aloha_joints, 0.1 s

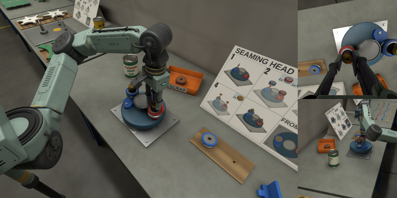R joints -45 107 65 113 -116 -104 -63, 607 -110 149, 0 0 -100, 22 98 0, 28. Torso joints 611. Base. Camera 300 -393 596, 49 50 -72, 70 -71 -2
[-0.781, 1.876, 1.143, 1.972, -2.028, -1.822, -1.096, 0.23, 0.611, 0.000, 0.000, 0.000]

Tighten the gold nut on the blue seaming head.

[-0.776, 1.862, 1.139, 1.971, -2.018, -1.831, -0.585, 0.14, 0.611, 0.000, 0.000, 0.000]
